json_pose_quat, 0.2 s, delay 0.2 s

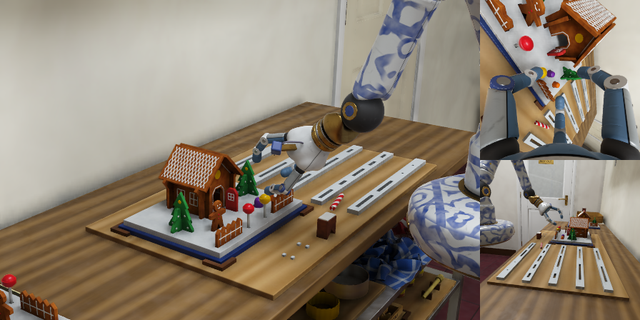R 495 20 910, 66 -37 -65, 7 -83 55, 62, tips 0 -39 147, 34 19 147, -34 19 147. Camera 314 1274 1397, 18 -92 -34, -98 -20 1
{"arm": {"position": [0.495, 0.020, 0.910], "rotation": [0.256, 0.898, 0.136, 0.331], "gripper": 0.062, "thumb": [0.000, -0.039, 0.147], "index": [0.034, 0.019, 0.147], "middle": [-0.034, 0.019, 0.147]}}

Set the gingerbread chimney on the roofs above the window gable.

{"arm": {"position": [0.461, 0.022, 0.894], "rotation": [0.159, 0.929, 0.211, 0.259], "index": [0.034, 0.020, 0.147]}}
